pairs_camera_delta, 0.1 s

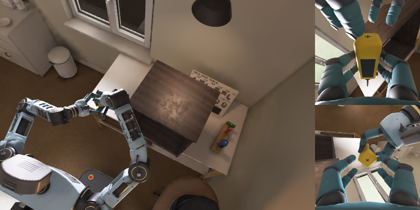R -257 -19 997, -47 1 88, -80 -42 -42, 50, tips 18 -33 131, 19 33 131, -19 33 131, -19 -33 131. L -299 -17 1070, 69 -31 65, 29 94 15, 34, tips 19 25 130, 19 -25 130, -19 -25 130, -19 26 131. Base. Camera 2448, 8 -40 -91

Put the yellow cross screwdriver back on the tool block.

R: position x=-9 y=+1 z=+16 rotation rx=+0.1 ry=-0.1 rz=+0.0 grip=+1 thumb thumb_x=+0 thumb_y=+0 thumb_z=+0 index index_x=+0 index_y=+0 index_z=+0 middle middle_x=+0 middle_y=+0 middle_z=+0 ring ring_x=+0 ring_y=+0 ring_z=+0 | L: position x=+0 y=+0 z=-1 rotation rx=+0.1 ry=+0.0 rz=+0.0 grip=-15 thumb thumb_x=+0 thumb_y=-40 thumb_z=-23 index index_x=-2 index_y=+53 index_z=-41 middle middle_x=-2 middle_y=+53 middle_z=-42 ring ring_x=-2 ring_y=-54 ring_z=-42 | base forward=+0 left=+0 turn_left=+0.0
